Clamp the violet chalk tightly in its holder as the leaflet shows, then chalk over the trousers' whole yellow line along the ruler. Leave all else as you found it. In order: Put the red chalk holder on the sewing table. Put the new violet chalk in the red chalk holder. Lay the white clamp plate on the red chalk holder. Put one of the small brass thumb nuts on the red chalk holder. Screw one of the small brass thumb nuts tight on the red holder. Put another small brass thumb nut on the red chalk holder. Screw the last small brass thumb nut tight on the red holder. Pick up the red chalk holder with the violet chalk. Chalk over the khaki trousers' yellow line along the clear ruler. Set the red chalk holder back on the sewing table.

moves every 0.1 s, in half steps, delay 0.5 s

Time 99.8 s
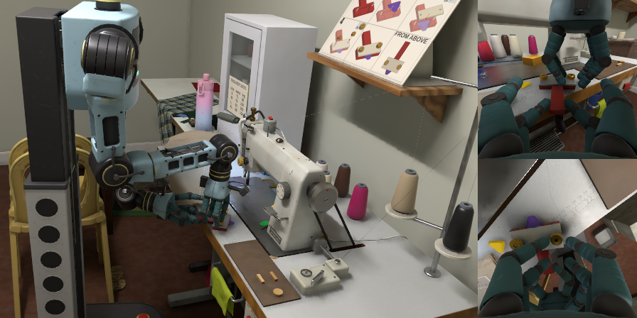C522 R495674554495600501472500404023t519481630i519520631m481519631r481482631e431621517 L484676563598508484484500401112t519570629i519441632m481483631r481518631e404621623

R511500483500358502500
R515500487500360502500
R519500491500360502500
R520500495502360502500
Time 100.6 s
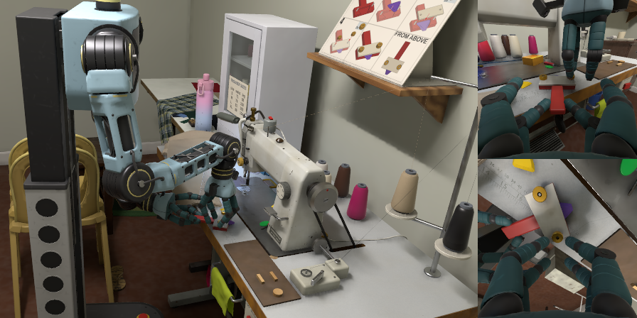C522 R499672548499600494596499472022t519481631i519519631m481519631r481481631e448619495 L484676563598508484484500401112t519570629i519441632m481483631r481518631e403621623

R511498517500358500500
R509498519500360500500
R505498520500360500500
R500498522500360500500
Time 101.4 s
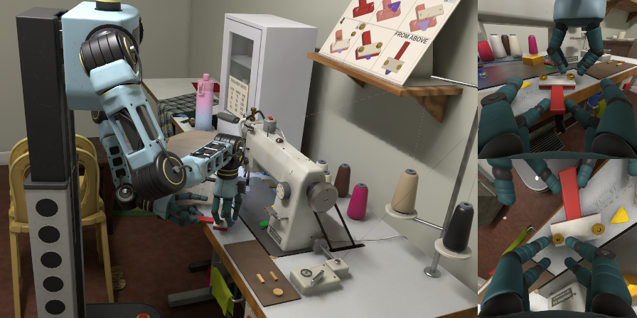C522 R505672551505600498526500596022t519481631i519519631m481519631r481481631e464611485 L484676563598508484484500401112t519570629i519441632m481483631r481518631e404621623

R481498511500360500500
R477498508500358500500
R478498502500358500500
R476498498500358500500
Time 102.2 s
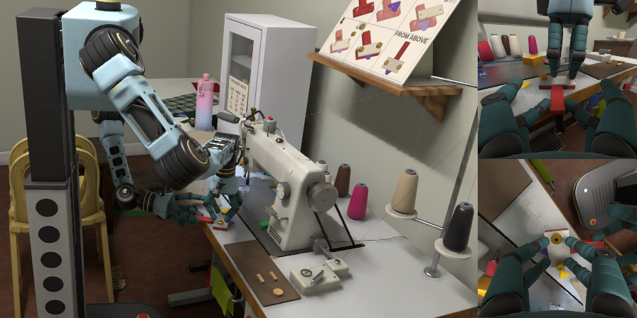C522 R500672557501600505400500504022t519481631i519519631m481519631r481481631e478599483 L484676563598508484484500401112t519570629i519441632m481483631r481518631e403621623

R494502498500470500500
R498500500500492500500
hold
hold
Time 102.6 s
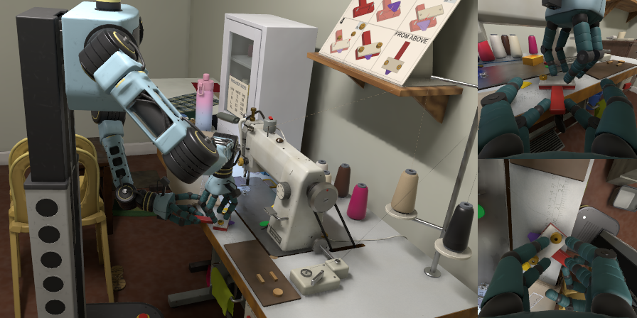C522 R497672555497600504429501430022t519481631i519519631m481519631r481481631e482595482 L484676563598508484484500401112t519570629i519441632m481483631r481518631e403621623

R500500502500502500500t500505500i500495500m500495500r500504500
R500500504500504500500
R500500504500506500500t500505500i500495500
R500498504500508500500t500505500i500495500m500495500r500504500
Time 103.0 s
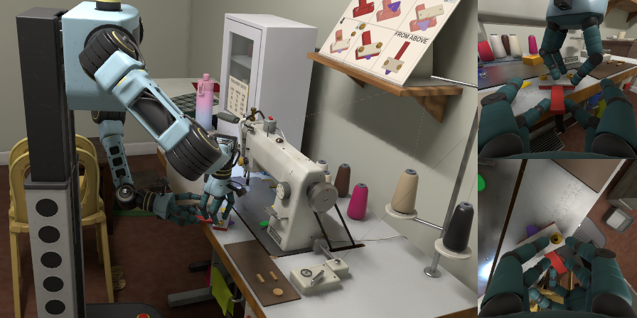C522 R497673555496600503439500421022t519481631i519519631m481519631r481481631e483594482 L484676563598508484484500401112t519570629i519441632m481483631r481518631e403621623

R500498502500508500500t500505500i500495500m500495500r500504500
R500498502500508500500t499500500i500499500
R500500502500506500500t500499499m500495500r500504500
R500500502500514500500i500500499m500495500r500504500
R506502506500552500500r500504500
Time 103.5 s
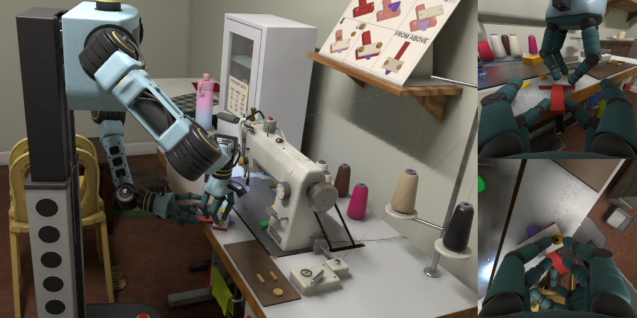C522 R497673555496600503437500423013t519486631i519515631m481515631r481485631e483594483 L484676563598508484484500401112t519570629i519441632m481483631r481518631e403621623

R511504509500594500500m500495500r500504500
R515504509500624500500t500499500r500504500
R518504507500636500500r500504500
R518502501500640500500t500505499i500491497m500492496r500507497
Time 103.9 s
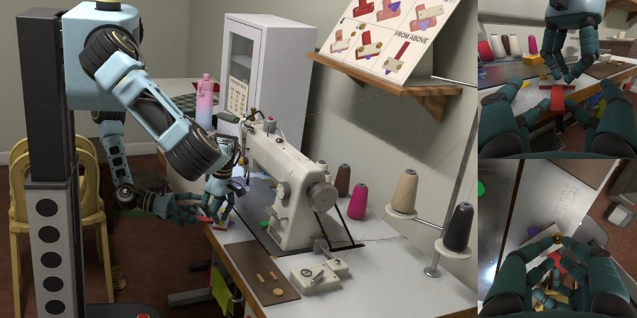C522 R497673555496600504433500426012t519486631i519514632m481510631r481489631e482595483 L484676563598508484484500401112t519570629i519441632m481483631r481518631e403621623

R518502497500642500500t500506498r500507496
R519500493500642500500i500491497r500507496
R517502489500642500500
R513502485500642500500
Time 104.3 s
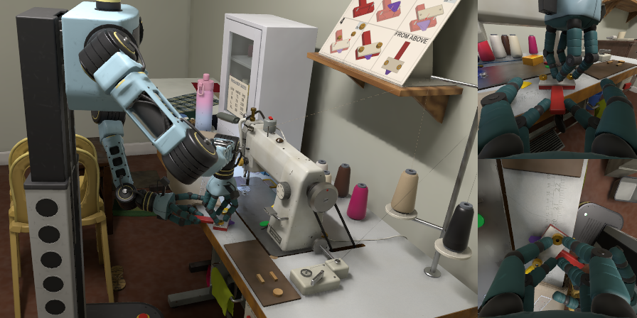C522 R499673557498600505408500462013t519486631i519515631m481506631r481492631e480597483 L484676563598508484484500401112t519570629i519441632m481483631r481518631e403621623

R509502483500642500500i500492497
R505502480498642500500
R502502478498642500500
R498502478498642500500
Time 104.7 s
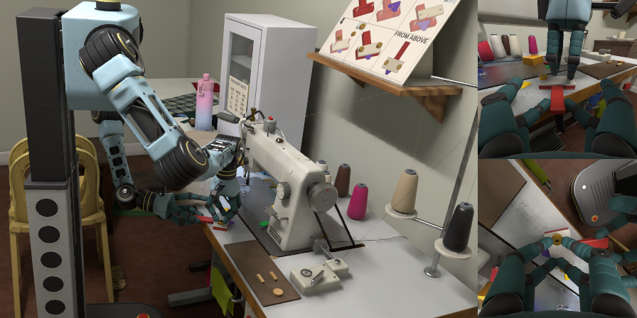C522 R503673557502600505410500544010t519486630i519513631m481505631r481493631e476602484 L484676563598508484484500401112t519570629i519441632m481483631r481518631e404621623

R491502479500642498500
R487502481500640498500
R483502483500640500500
R481502487500642500500
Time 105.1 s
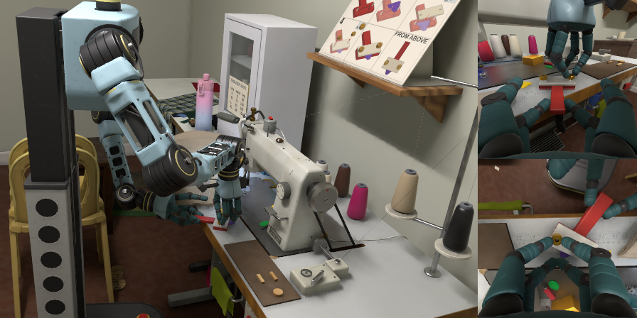C522 R505673553505600501484500599010t519487630i519513631m481505631r481493631e468608485 L484676563598508484484500401112t519570629i519441632m481483631r481518631e403621623

R479502490498642500500
R476502496498642500500e448526532
R476502500498640500500
R478502504498640500500
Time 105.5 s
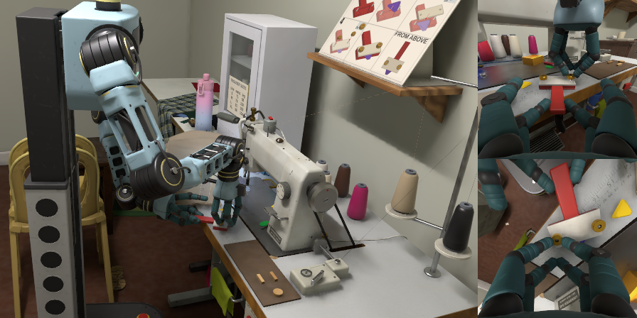C522 R504673550504600497563500578009t519487630i519513630m481505631r481493630e460613487 L484676563598508484484500401112t519570629i519441632m481483631r481518631e404621623

R477502508498642500500
R479504513498642500500
R483504517498642500500
R487502519498640500500
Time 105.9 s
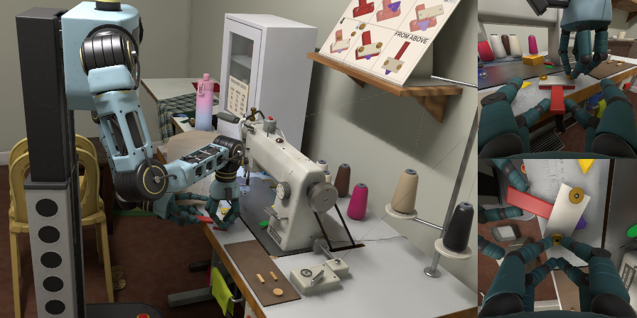C522 R501673548500600495599500514009t519487630i519513630m481505631r481493630e453617491 L484676563598508484484500401112t519570629i519441632m481483631r481518631e404621623

R490504521498640500500e451504573
R494504522500642500500e454498575
R498504522500634500500e461494573
R501504516500594500500
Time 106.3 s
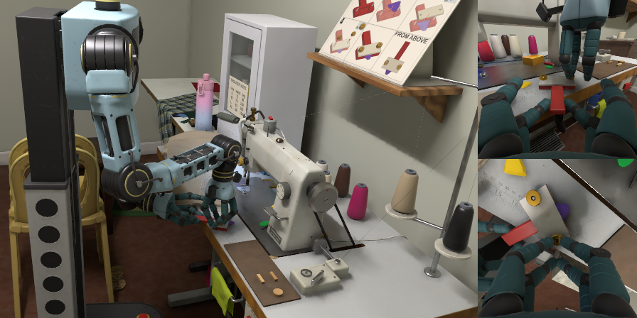C522 R498673549496600497569500427008t519487630i519512630m481505631r481493630e441622503 L484676563598508484484500401112t519570629i519441632m481483631r481518631e404621623

R499504510498548500500t500505499i500493498m500491496r500508496
R500504504i500492497m500490495r500510495
R500504502500504500500t500506498i500491497m500489494r500511495
Rt500506498i500490497m500488494r500512495
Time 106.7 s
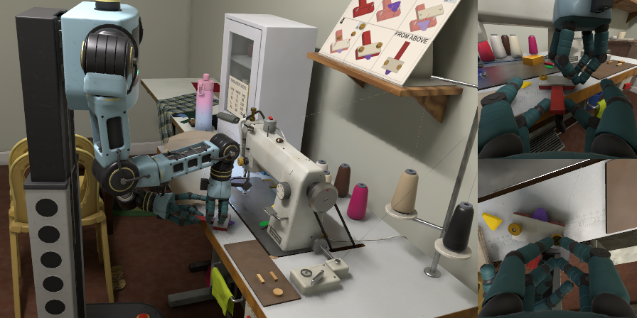C522 R496673553495600501491501400007t519488630i519511629m481505631r481493630e432622515 L484676563598508484484500401112t519570629i519441632m481483631r481518631e404621623

Rt500506498i500490496m500486493r500513494
R500502500t500504499i500492497m500489494r500511495
R500500502t500501500i500498499m500497497r500503497
R500498502t500496501i500505501m500507500r500494500
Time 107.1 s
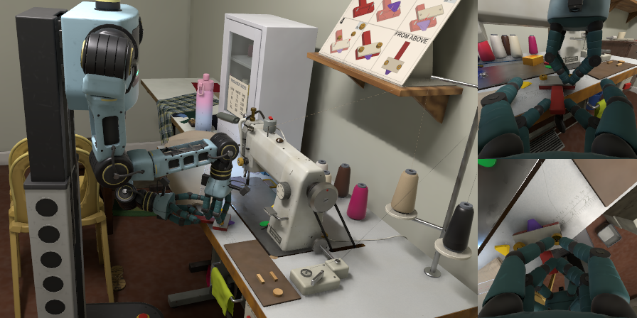C522 R496673554496600502461500408005t519489630i519510629m481505631r481493630e431621519 L484676563598508484484500401112t519570629i519441632m481483631r481518631e404621623

R500494502t500494502i500507502m500511501r500491501
R498492498500472500500t500493502i500509502
R499494490500426500500t500494502i500507502m500506501
R499496484500386500500t500498500i500503501
R502498478500366500500e548504421
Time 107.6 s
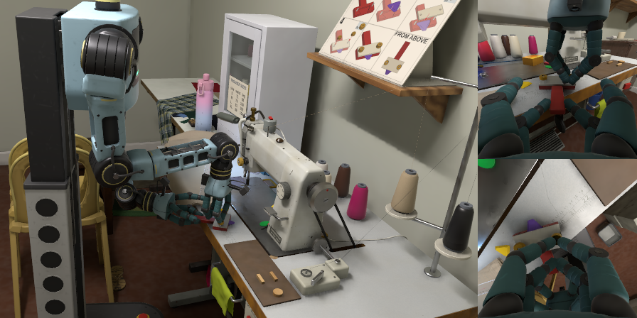C522 R496673554496600502460500408001t519490629i519508629m481505630r481493630e430621519 L484676563598508484484500401112t519570629i519441632m481483631r481518631e404621623

R504498478500360502500t500501500i500499500e554498418
R508498478500358502500
R511500483500356502500
R515500485500356502500
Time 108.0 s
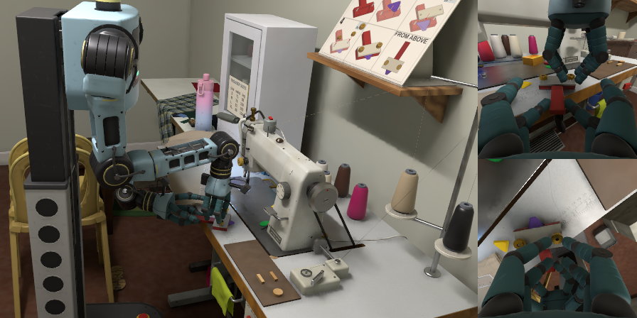C522 R496672553495600500484500401016t519483631i519516631m481515631r481485631e433622514 L484676563598508484484500401112t519570629i519441632m481483631r481518631e403621623

R517500489502356500500
R519500493502358500500
R518500499502358500500
R520498503500358502500
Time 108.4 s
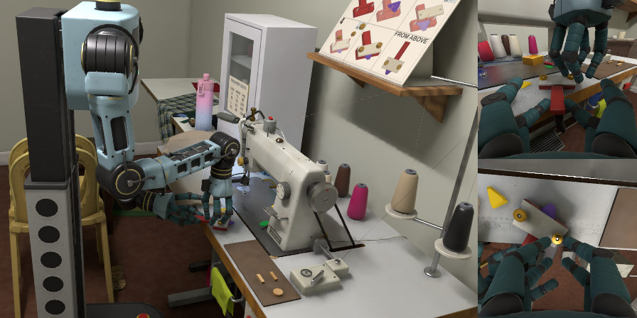C522 R497672550496600497554499416015t519484631i519516631m481515631r481485631e440622504 L484676563598508484484500401112t519570629i519441632m481483631r481518631e404621623

R520498507500358500500
R517498513500358500500
R513500515500356500500
R509498519500356500500
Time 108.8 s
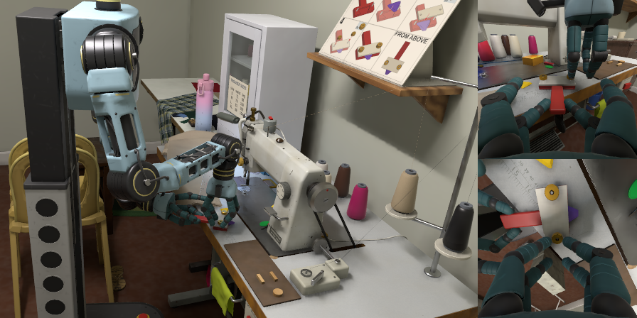C522 R501672548500600495600499497015t519484631i519515631m481515631r481485631e453617491 L484676563598508484484500401112t519570629i519441632m481483631r481518631e404621623

R505498520500358500500
R500498522500358500500
R496500522500358500500
R493498520500356500500
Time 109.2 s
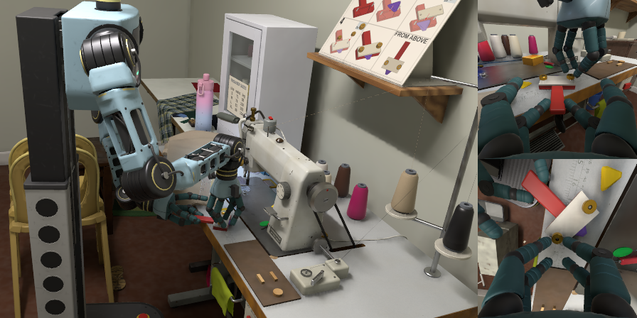C522 R504672550504600496567500574015t519484631i519515631m481515631r481485631e462612487 L484676563598508484484500401112t519570629i519441632m481483631r481518631e404621623

R489498519500356500500
R483498515500356500500
R481500513500358500500
R477500508500358500500
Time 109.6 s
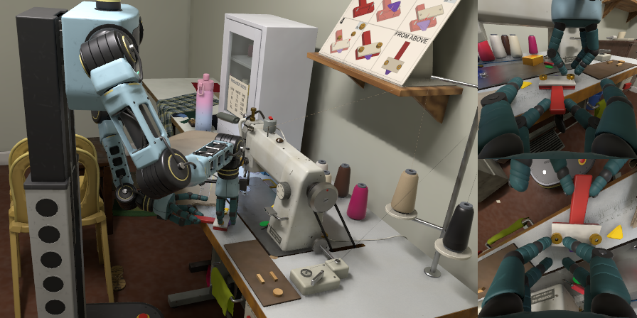C522 R505672553506600500488500599015t519484631i519515631m481515631r481484631e470607485 L484676563598508484484500401112t519570629i519441632m481483631r481518631e404621623

R478498504500358500500
R476498498500356500500
R478500494500356500500
R479504490500356500500
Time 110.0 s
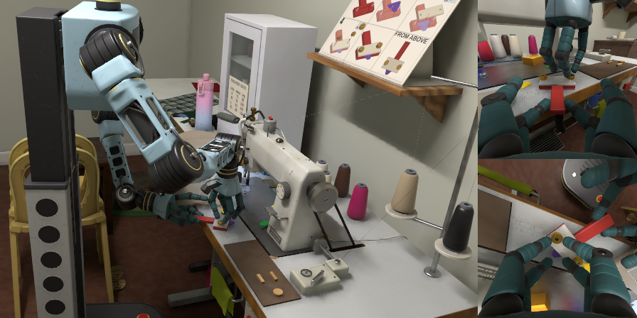C522 R503672556503600504417500555015t519484631i519515631m481515631r481484631e476602484 L484676563598508484484500401112t519570629i519441632m481483631r481518631e404621623

R485506491500382500500
R488504493500428500500
R494502498
hold
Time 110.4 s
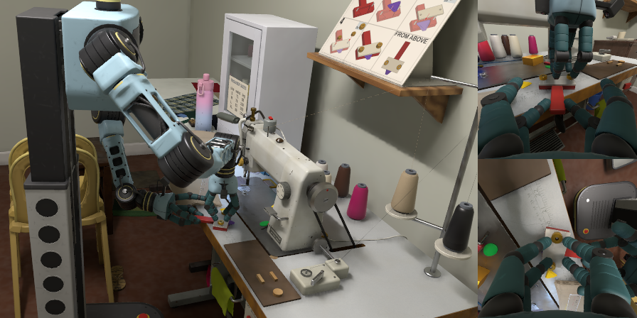C522 R499672557499600505404500473015t519484631i519515631m481515631r481484631e480597483 L484676563598508484484500401112t519570629i519441632m481483631r481518631e404621623

hold
hold
R498500502498502500500t500506500i500495500m500495500r500505500
R500500502498506500500
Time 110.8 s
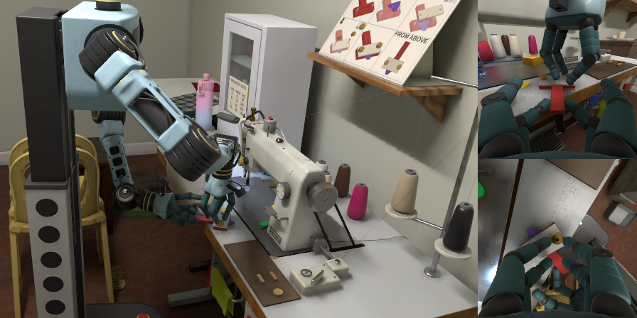C522 R497673555496600504437500422015t519484631i519515631m481515631r481484631e483594483 L484676563598508484484500401112t519570629i519441632m481483631r481518631e404621623

R500500502500506500500t500506500i500495500m500495500r500505500
R500500500500508500500t500500499i500501500m500494500r500506500
R498500500500508500500t500499499m500494500r500505500
R500500502500514500500m500494500r500505500
R506502506500552500500t500507498i500491497m500493497r500507497
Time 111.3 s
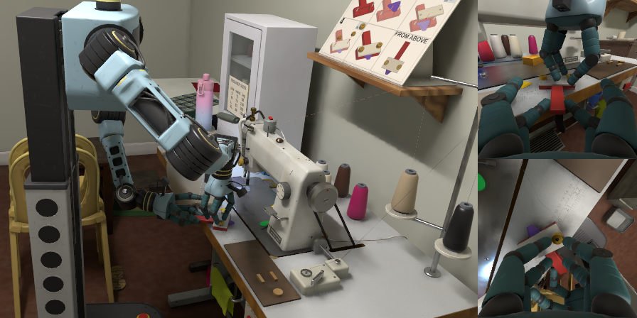C522 R497673555496600503438500421013t519485631i519515631m481515631r481485631e483594483 L484676563598508484484500401112t519570629i519441632m481483631r481518631e404621623

R511504509500594500500t500508498i500489497m500493496r500507496
R515504509500626500500
R518504507500638500500i500491497
R518506503500642500500t500505498i500491496m500492496r500508496
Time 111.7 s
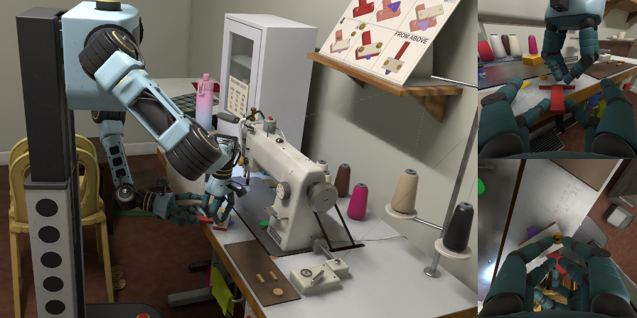C522 R497673555496600503435500424011t519487631i519515632m481508631r481492631e483594483 L484676563598508484484500401112t519570629i519441632m481483631r481518631e404621623

R518508497500642500500t500505498i500492497m500491496r500509496
R519508493500642500500t500506498i500490496m500490495r500511495
R517506489502642500500t500507497i500489495m500489494r500512494
R513506485502644498500i500488495m500488494r500513494
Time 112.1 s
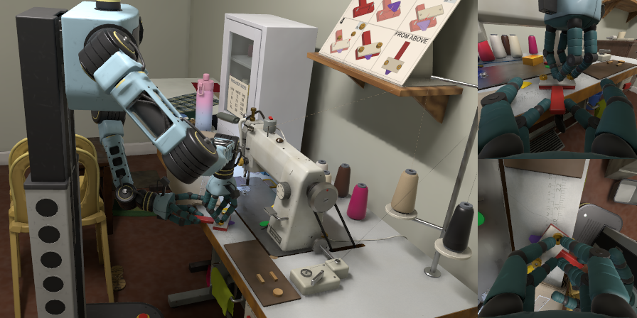C522 R499673557498600504408500460003t518491630i519511631m481506631r481493631e481597484 L484676563598508484484500401112t519570629i519441632m481483631r481518631e404621623

R509506483500644498500t500508496i500487494m500486493r500514493
R505508480500644500500t500509496i500486493m500485492r500515492
R501508480500642500500t500510496i500484493m500484492r500516492
R497506480500642500500t500511495i500483492m500483491r500517491
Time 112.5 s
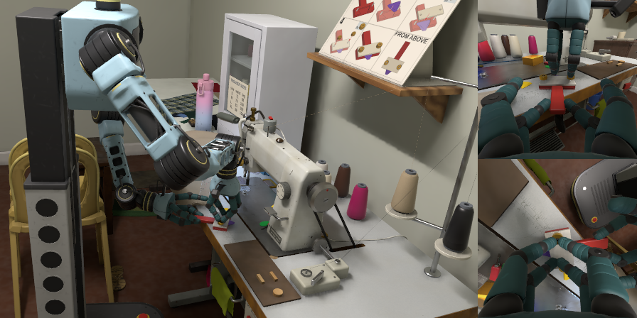C522 R503673557502600504409500542001t518492630i519509630m481505630r481494630e476602484 L484676563598508484484500401112t519570629i519441632m481483631r481518631e404621623

R493506479500644498500t501512495i500482491m500482490r500518490
R487506481500644498500t501513494i500481490m500481489r500519489
R485508483500644498500t501514494i500480489m500480488r500521488
R481508487498642500500t500514493i500479488m500479487r500522487
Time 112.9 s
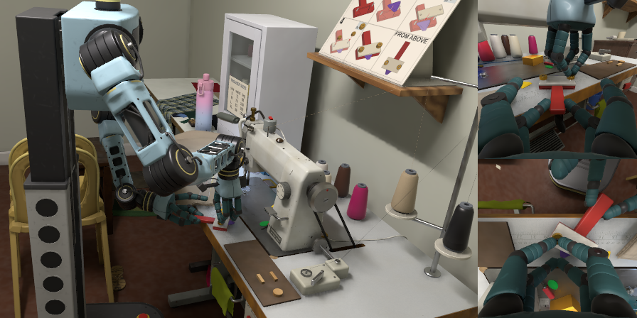C522 R505673553505600501482500598001t518491630i519509630m481505630r481494630e468608485 L484676563598508484484500401112t519570629i519441632m481483631r481518631e404621623

R479508490498642500500t500515492i500478487m500478486r500523486e450528526
R476508496498644500500t500516492i500477486m500477485
R476508500498644500500t501517492i500476486m500476485r500524485
R478508504498644500500t501517491i500475485m500475484r500525484
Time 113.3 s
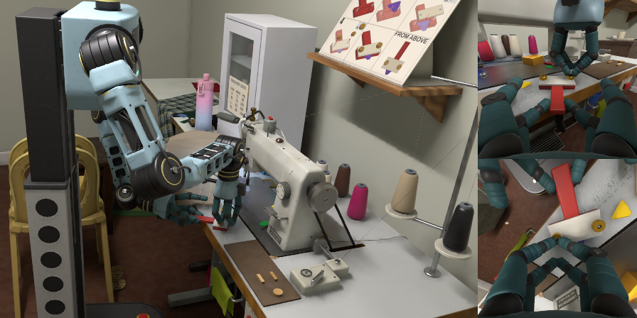C522 R505673550504600498553500585001t518491630i519508630m481505630r481494630e463612487 L484676563598508484484500401112t519570629i519441632m481483631r481518631e404621623

R477508508498642500500t501518491i500474484m500474483r500526483
R481508513498642500500t500519490i500473483m500473482r500527482
R483508517498642500500i500472482m500472481r500528481
R487508519498644502500t500520489i500471481m500471480r500529480e447510570
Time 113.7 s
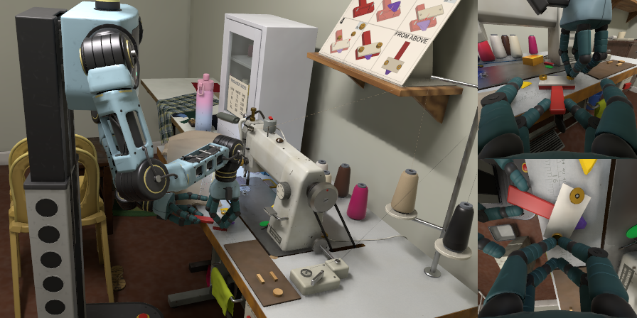C522 R501673548500600495600500505001t518491630i519508630m481505630r481495630e451618493 L484676563598508484484500401112t519570629i519441632m481483631r481518631e404621623

R491508519500644502500t501521488i500470480m500470479r500530479e451504573
R496508522500642502500t501522488i500469479m500470478r500531478e454498577
R501508520500634502500t501522487i500468478m500469476r500532476e458494577
R501508514498596502500t501523486i500467476m500468475r500533475e474494556
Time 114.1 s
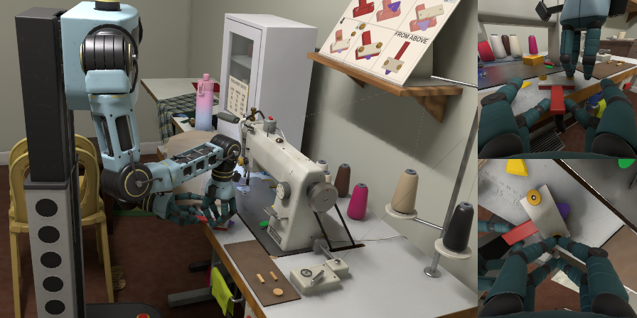C522 R498673549497600497577500436001t518491630i519508630m481505630r481495630e443621500 L484676563598508484484500401112t519570629i519441632m481483631r481518631e404621623

hold
hold
hold
hold
